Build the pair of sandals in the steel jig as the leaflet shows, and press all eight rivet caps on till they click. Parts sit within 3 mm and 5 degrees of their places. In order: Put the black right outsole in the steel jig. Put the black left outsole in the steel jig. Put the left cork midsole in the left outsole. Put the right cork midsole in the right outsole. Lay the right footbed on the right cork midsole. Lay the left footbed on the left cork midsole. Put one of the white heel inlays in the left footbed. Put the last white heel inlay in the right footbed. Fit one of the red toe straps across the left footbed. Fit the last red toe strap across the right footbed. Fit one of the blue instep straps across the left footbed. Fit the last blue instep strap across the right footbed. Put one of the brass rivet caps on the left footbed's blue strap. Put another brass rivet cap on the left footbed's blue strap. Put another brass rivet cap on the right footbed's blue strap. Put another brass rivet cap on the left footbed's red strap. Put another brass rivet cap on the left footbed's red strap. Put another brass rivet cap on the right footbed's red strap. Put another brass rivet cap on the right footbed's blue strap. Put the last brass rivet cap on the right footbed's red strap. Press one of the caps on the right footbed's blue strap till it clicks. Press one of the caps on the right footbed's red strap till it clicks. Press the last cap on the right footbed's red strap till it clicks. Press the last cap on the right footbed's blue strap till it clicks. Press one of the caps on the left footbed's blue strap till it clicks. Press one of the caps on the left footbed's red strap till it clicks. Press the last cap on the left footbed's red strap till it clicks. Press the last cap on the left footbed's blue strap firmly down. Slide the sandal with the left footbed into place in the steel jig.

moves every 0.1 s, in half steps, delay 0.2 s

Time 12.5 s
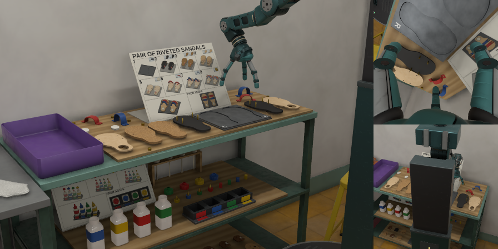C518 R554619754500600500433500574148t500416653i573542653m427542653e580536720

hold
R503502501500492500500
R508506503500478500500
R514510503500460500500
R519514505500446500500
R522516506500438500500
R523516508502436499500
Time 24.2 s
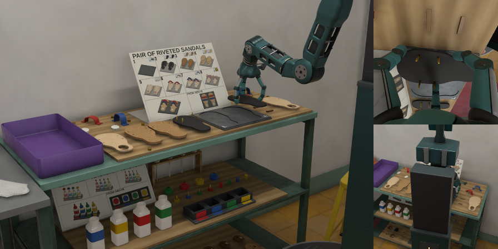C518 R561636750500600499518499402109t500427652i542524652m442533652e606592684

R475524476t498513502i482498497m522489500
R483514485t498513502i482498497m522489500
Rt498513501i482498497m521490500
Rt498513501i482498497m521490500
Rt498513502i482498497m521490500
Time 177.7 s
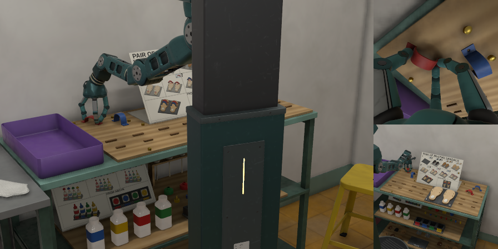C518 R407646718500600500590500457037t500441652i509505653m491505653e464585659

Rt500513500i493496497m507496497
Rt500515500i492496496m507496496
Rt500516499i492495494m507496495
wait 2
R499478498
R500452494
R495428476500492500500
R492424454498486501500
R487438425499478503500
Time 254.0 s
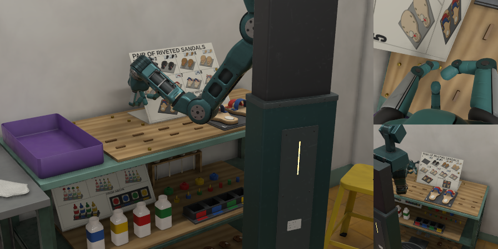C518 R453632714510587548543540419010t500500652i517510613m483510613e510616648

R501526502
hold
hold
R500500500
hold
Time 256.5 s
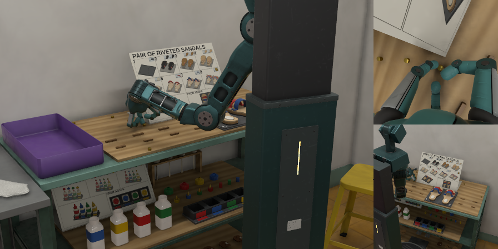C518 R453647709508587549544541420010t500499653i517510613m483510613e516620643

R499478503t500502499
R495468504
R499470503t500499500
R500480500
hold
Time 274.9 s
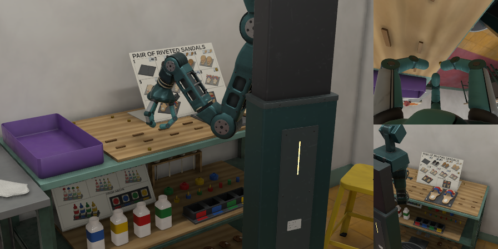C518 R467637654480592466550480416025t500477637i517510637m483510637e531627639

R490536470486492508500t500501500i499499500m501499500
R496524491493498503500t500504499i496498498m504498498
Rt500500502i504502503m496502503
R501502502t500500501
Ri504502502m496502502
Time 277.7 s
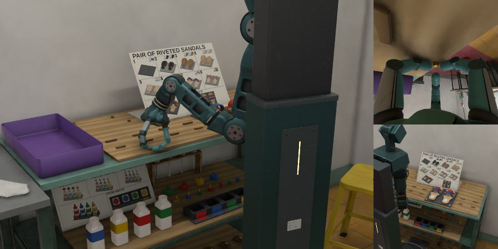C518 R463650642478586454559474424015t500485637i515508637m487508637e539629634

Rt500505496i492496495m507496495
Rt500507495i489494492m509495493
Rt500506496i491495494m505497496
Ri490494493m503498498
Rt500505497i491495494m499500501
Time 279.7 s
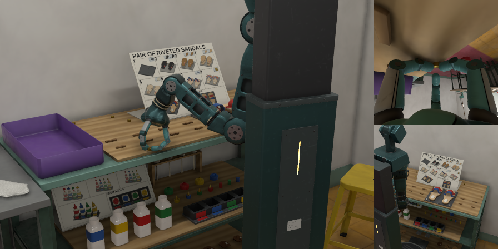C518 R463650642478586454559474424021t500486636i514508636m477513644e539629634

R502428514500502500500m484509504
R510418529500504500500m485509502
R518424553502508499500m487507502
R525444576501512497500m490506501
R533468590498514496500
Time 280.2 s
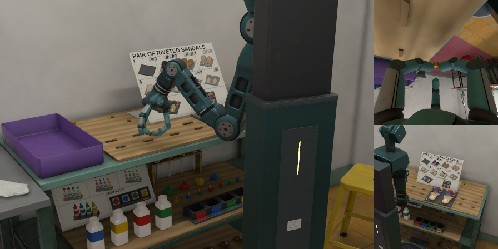C518 R464633648476586455557475422039t500486636i514508636m454527650e530626640

R538488597498514496500
R543500599501516497500
R547502598502516499500
R551500593502516499500
R557500591501516497500
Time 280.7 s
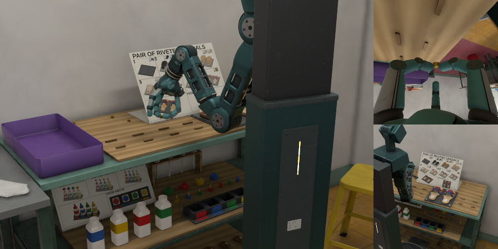C518 R474630673471586458545474415043t500485636i514508636m449530650e530624651

R560502588499514498500
R563500584500514500500
R567500583502516499500
R570500581502516499500
R573500578500516500500
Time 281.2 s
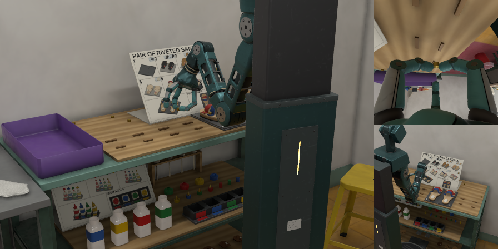C518 R490630696466586462533473409043t500486636i514508636m449530650e537622661

R576500575500516500500
R579498571502514499500
R584498567503514501500
R586498562501516502500
R589500559500516500500
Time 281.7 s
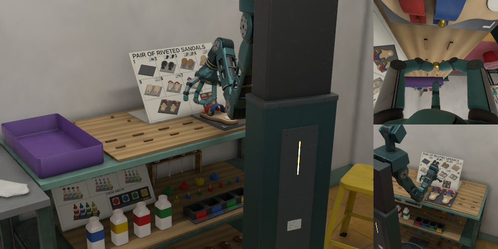C518 R510629715461586467521474406043t500486636i514508636m449530650e545619670

R587502553502514499500
R580504547503514501500
R559508534501510502500
R539512521500506500500
R517510510
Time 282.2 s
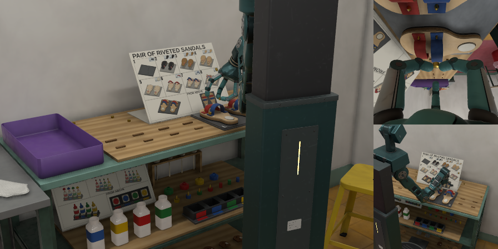C518 R531630728456585473509474404043t500486636i514508636m449530650e555617675

hold
hold
hold
Rm496502502
hold
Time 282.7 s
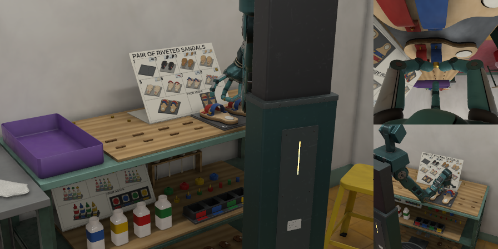C518 R533631730456586473508474404043t500486637i514508636m448530650e556617675

Rm496502501
Rm495503501
Rm495503501
Rm495503501
Rm495503500
hold
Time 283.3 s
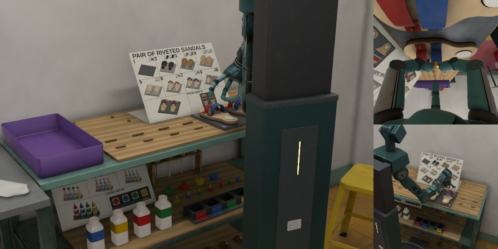C518 R533631730456586473508474404050t500486636i514508636m440535653e556617675

hold
R499512498
R499526498500502500500
R499536498
R500536500
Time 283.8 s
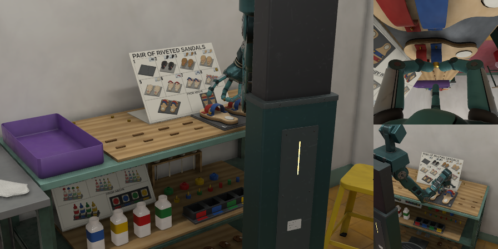C518 R533633729456586473508474404052t500486636i514508636m436537653e556617674

R500532500
R500526500
R500518500
R500512500
hold
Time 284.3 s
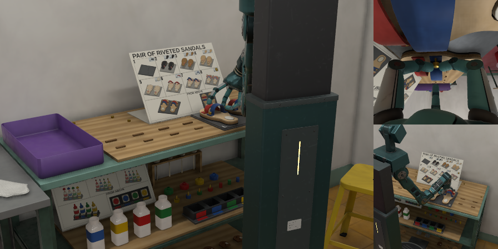C518 R533641729455586474507474404052t500486636i514508636m436537653e556620670

hold
hold
hold
Rt500503498i495497496
hold
hold
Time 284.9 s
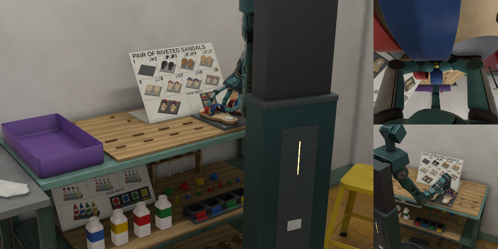C518 R533642729455586474507474404052t500486636i514508636m436537653e556620670

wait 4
Rt500497502i501501499
R500500500
Rt500497502i502501501
Rt500497502
Rt500497502i502501501
Rt500497502i502501501
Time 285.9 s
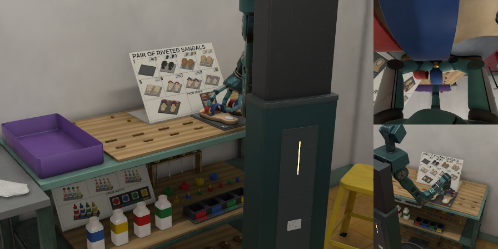C518 R533642729455586474507474404056t500483638i516509636m436537653e556620670

Rt500497502i502501501
Rt500497501i502501501
Ri502501501
Ri502501501
Rt500497501i502501501
Ri502501501
R500498500t500478506i514508506m495503500
R500488500i514508506
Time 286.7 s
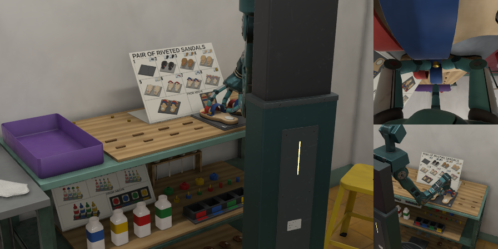C518 R533642729455586474507474404061t500480638i520511639m436537653e556620670

R501474502t500477504i515508505m496502500
R499462503t500477502i515509503
R498452501t500477500i516509502
R498454501t500480500i516509501
R500464500t500486500i516509500
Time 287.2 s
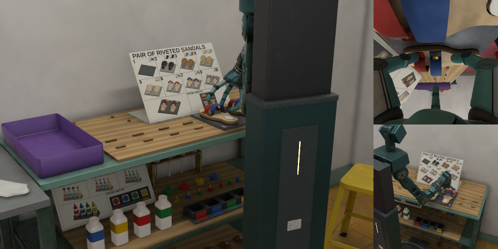C518 R533635730456586474507474404106t500445644i543525646m431540653e556618673

R500480500t500491501i516509498
Rt500492501i516509497
Rt500493501i513507498
Rt500493500i509505499
Rt500497500i505503500
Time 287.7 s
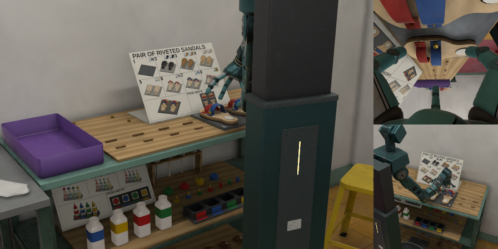C518 R533630729456586474507474404137t500427645i566538645m431540653e556616676

Rt500510507i496497506m506497503
Rt500537514i477487514m524486509
Rt500562511i457475517m539478510
Rt500577496i451472510m546473505
Rt500573477i468482504m534480500
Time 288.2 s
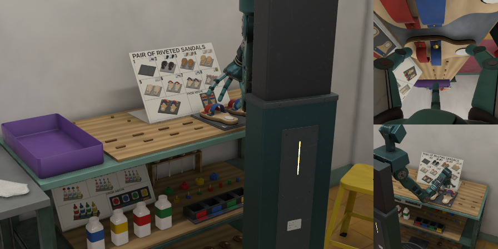C518 R533630730455586474507474404088t500460659i552530658m451529661e556616676

Rt500546478m517490499
Rt500519488i494496499m501499500
Rt500502499i493496496m500500498
Rt500491505i491495484m506497486
Rt500480511i496498466m508495466
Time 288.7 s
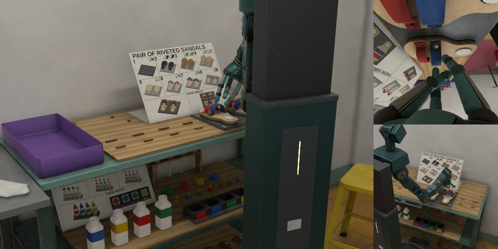C518 R533630730455586474507474404031t500530639i517510661m481511662e556616676

Rt500474512i502501458m499500457
Rt500482508i507504469m493504468
Rt500484508i504502481
Rt500490504i504502497m497501493
Rt500494502i502501498m498501497
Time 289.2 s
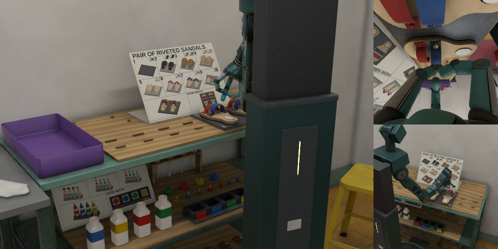C518 R533630729455586474507474404011t500506651i515509615m484509615e556616676

Rt500501498
Rt500490502m500500499
Rt500488503
Rt500488503
Rt500488502
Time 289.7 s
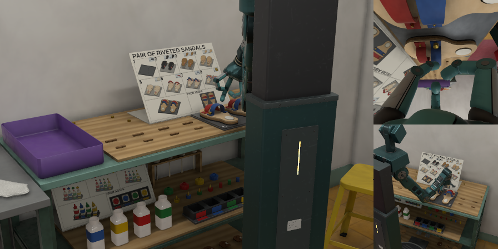C518 R533630730455586474507474404014t500494654i517510613m483510612e556616676

Rt500477506
Rt500476506
Rt500477504
Rt500481501
Rt500482499
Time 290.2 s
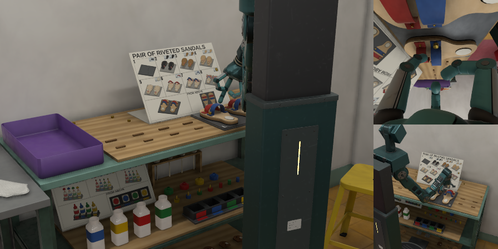C518 R533630730455586474507474404034t500464661i517510613m483510612e556616676

Rt500483498
Rt500484497
Rt500483496
Rt500483495
Rt500484495
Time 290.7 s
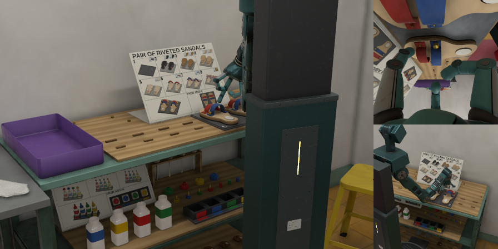C518 R533630730455586474507474404055t500433657i517510613m483510612e556616676

hold
hold
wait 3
Rt500501500
hold
hold
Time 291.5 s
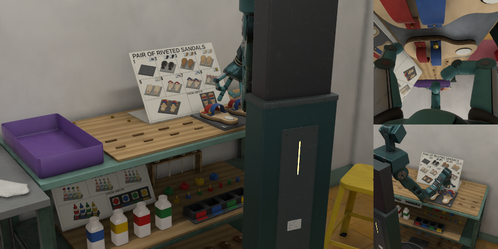C518 R533630730455586474507474404063t500420653i517510613m483510612e556616676

R481502486504496500500t500501500
R463504472510490498500
R441508455514486497500
R425508444518482497500t500501500
R418510437520480496500
R415510435520478496500
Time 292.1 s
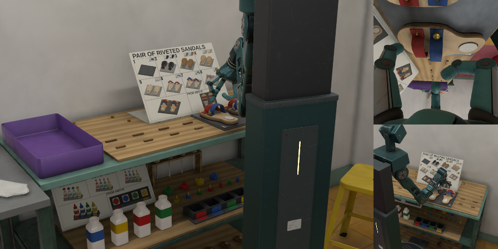C518 R522631721459589478516483403062t500421653i517510613m483510612e551621668

R414512434518478497500
R413512436518478497500t500501500
R412510439520478496500
R409510442519478494500
R407510447517476495500
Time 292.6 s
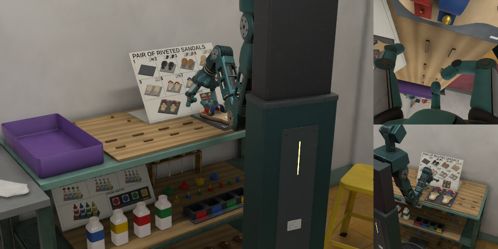C518 R500634705467594488534500406062t500422652i517510613m483510612e543626652

R403512453517476495500
R400510463517478495500
R398510468515480494500
R395510476515480494500
R394510483515478494500
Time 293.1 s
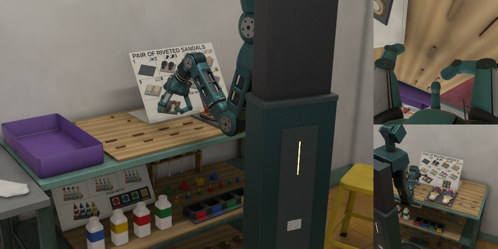C518 R475637694475597497553511416061t500422652i517510613m483510612e534626647

R395508491515478494500
R393508498513480495500
R392508501512482493500
R393508503512482493500
R393508503512482493500
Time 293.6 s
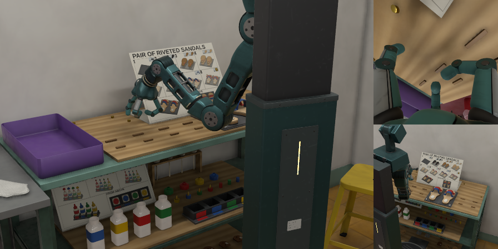C518 R447639692482598504568516429061t500422652i517510613m483510612e518620649

R396508504512480493500
R394508505512480493500
R396508504512482493500
R399508502512482493500
R409506505510484494500t500501500
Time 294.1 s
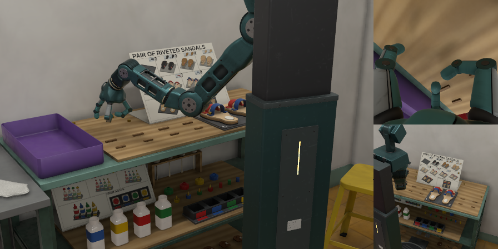C518 R419642693489599512581516444061t500422652i517510613m483510612e498607651

R429504506507488495500
R452502505506492498500
R476502504
hold
hold
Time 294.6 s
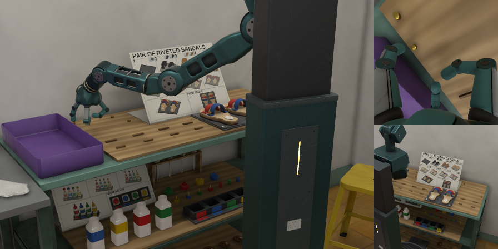C518 R403643693492598517587515453061t500423652i517510613m483510612e485591653

hold
hold
hold
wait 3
R498514501
R498528501
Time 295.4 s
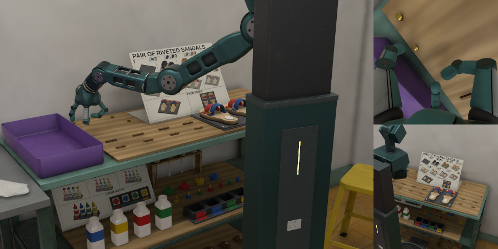C518 R403643694492598518587516453061t500423652i517510613m483510612e485591653

R498532501
R498526501
R500518500
R500512500
hold
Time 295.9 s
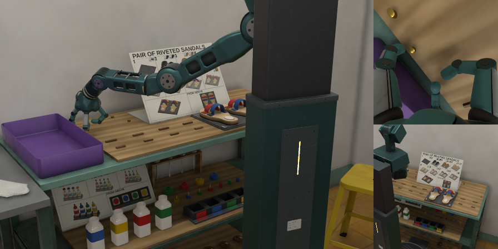C518 R402650694492598517587516453061t500423652i517510613m483510612e485590653

hold
hold
hold
R512500497
R523500497
R526502496
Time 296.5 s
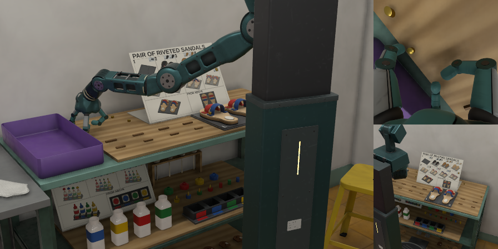C518 R403650694492598518587516453061t500423652i517510613m483510612e485591653

R520498496
R508488499
R498476501
R494468500
R497470499
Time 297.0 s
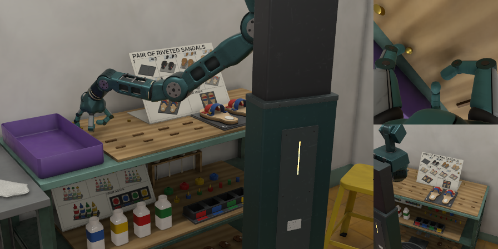C518 R407648693491598518587516453061t500423652i517510613m483510612e489597652

R500480500
hold
hold
hold
hold
hold
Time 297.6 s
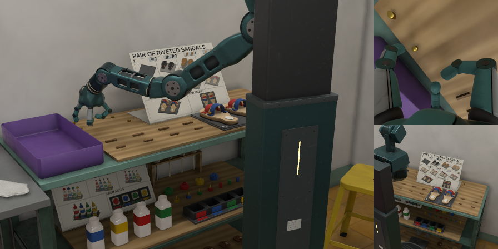C518 R406644693492598517587516453061t500423652i517510613m483510612e489596652

hold
R512492493498504501500
R524484486499510503500
R532486483499514503500
R532492483499514503500
R520498490
R507502497500504500500
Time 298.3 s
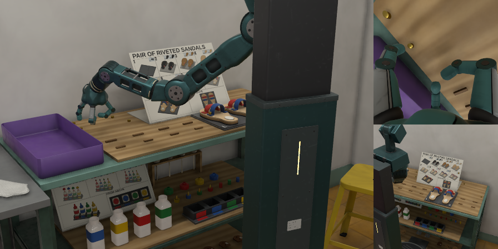C518 R411642690491598517583517447061t500423652i517510613m483510612e493602649

hold
R500500500499500498500
hold
hold
Rt500501500m500500501
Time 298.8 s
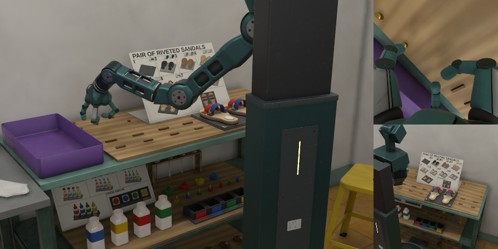C518 R413641689491598517581517444061t500423652i517510613m483510612e493603649

Rt500499500i503502511m497502512
Rt500498500i518510531m482510531
Rt500494500i541524538m459524538
Ri549528525m451528525
Ri534519508m467519508
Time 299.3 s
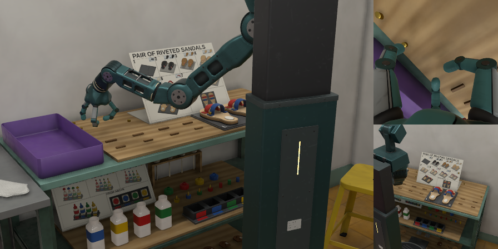C518 R413641689492598517581517444091t500420652i536521645m464521645e493603649

Rt500497500
Ri507504499m493504499
Rt500499500m495503499
hold
R501498502t500506500i497498500m502499500
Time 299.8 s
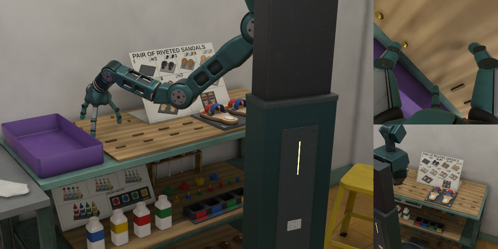C518 R413641689492598517581517444148t500416653i573542652m428542653e493603649

R502486514503504503500t500512500i492495500m507496500
R504474531505508507500t500512500i490494500m510494500
R511474558509512511500t500509500i490494500m509495500
R515482585511518515500t500505500i490494500m509495500
R517492599514522518500t500504500i490494500m509495500
R517498603515522520500t500504500i490494500m509495500
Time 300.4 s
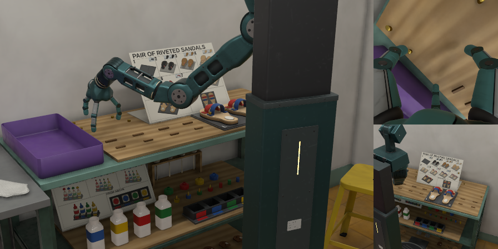C518 R414637698487597523576524440123t500431653i560535653m439535653e495603652

R518504603514522523500t500506500i490494500m509495500
R518504601514522523500t500508500i490494500m510494500
R517514595514520523500t500508500i490494500m510494500
R513524583510516520500t500508500i490494496m510494500
R509532555507510512500t500508500i490494491m510494495
